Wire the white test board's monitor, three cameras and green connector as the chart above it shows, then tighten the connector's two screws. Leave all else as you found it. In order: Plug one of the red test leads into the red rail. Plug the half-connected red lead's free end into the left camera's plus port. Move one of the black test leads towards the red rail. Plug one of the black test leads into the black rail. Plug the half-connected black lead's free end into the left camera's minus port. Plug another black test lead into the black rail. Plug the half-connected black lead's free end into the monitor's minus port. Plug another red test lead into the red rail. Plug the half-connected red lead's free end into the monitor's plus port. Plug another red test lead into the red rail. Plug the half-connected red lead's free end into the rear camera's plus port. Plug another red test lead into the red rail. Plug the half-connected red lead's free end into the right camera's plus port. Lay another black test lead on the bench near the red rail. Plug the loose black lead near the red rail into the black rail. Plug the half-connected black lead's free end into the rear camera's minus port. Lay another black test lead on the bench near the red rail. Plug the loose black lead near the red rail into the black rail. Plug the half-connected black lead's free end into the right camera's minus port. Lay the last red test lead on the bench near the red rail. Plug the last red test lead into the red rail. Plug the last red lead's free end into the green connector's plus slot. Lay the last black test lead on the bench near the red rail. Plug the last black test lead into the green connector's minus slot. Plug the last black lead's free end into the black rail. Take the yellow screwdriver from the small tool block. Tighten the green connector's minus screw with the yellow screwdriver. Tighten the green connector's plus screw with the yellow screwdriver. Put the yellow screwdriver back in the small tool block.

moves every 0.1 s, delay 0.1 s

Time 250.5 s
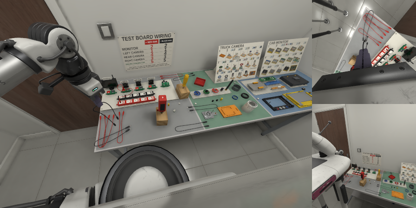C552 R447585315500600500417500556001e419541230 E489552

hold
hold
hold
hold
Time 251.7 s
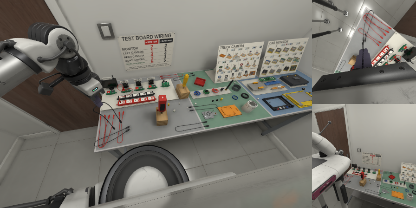C552 R447585315500600500417500556001e419541230 E489552

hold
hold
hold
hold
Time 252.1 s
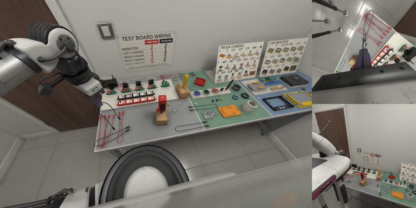C552 R447585315500600500417500556001e419541230 E489552

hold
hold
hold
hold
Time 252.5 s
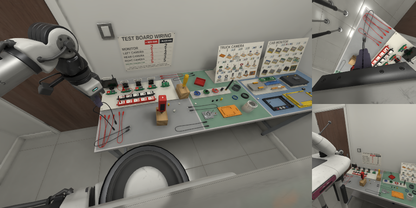C552 R447585315500600500417500556001e419541230 E489552

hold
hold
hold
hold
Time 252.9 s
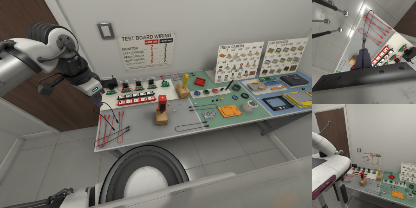C552 R447585315500600500417500556001e419541230 E489552

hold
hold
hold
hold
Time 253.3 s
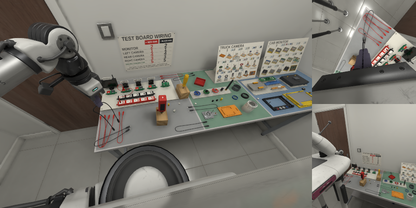C552 R447585315500600500417500556001e419541230 E489552

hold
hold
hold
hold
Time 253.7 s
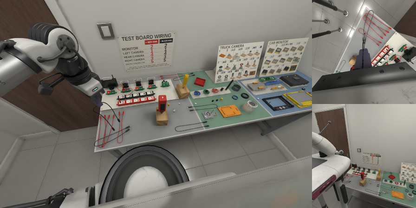C552 R447585315500600500417500556001e419541230 E489552

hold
R513501499500502500500
R528503499500505500500
R539504498501508500500
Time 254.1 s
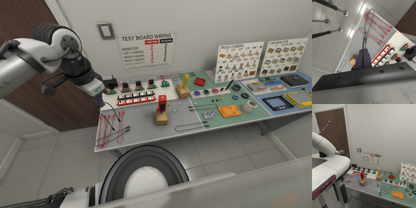C552 R451585315500600500418500558001e419541231 E489552

R545505498501510500500e493507523
R547505498500510500500e493505529
R547505498500510500500e499495530
R548505497500510500500e499498536
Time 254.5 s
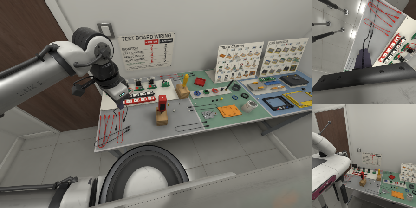C552 R470587314499600501427499569001e417542240 E489552

R548507497500509500500e498504544
R541515501500509499500
R531523505500508499500e500511541
R513531510e495525533
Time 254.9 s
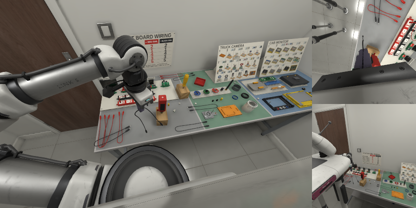C552 R489592314499600501438499578001e417541257 E489552

R496536515499501499500e493527518
R485535521e494522507
R480531526501500500500e495519503
R477528529e496518503
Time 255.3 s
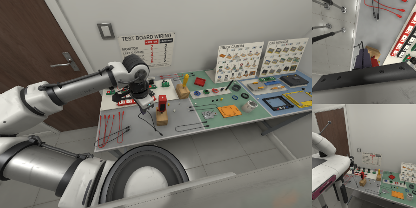C552 R487607321500600500439500579001e414551267 E489552

R475527532502500501500e497516504
R475526533e498515506
R475526533e498515507
R475528532e499517509
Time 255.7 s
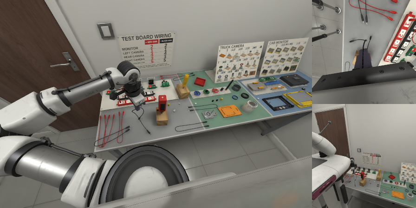C552 R476619335500600502439499580001e413559270 E489552

R476529531e499518509
R477531529e500516509
R478533527
R479535526
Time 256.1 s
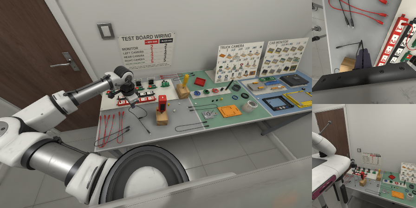C552 R465634350500600502439499580001e413568275 E489552

R480536525500500500500
R481536524499500500500
R483535522e504516515
R486532517
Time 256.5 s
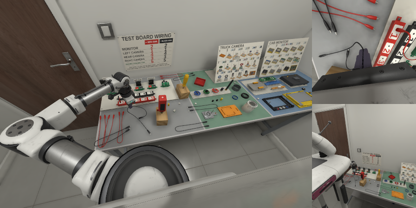C552 R459648359500600500439500580001e414576280 E489552

R489528513500500501500
R493523509
R495519506
R497512503
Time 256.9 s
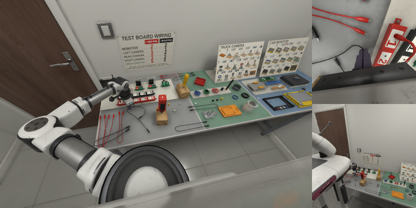C552 R455659364500600500439500580001e416582284 E489552

R499506501
hold
hold
hold
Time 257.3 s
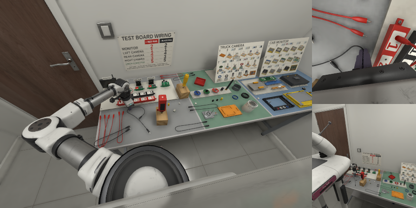C552 R454662364500600500439500580001e416584285 E489552

R500500500500500500521
hold
hold
hold
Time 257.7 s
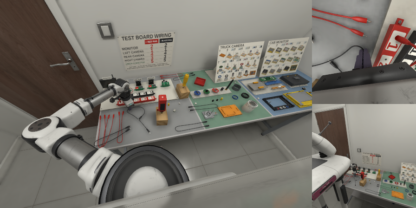C552 R454662364500600500439500580002e416584285 E489552

hold
hold
hold
hold
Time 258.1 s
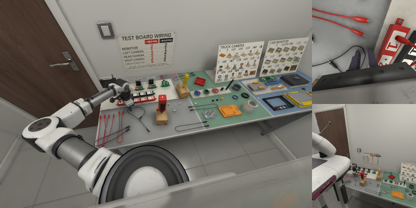C552 R454662364500600500439500580022e416584285 E489552

hold
hold
hold
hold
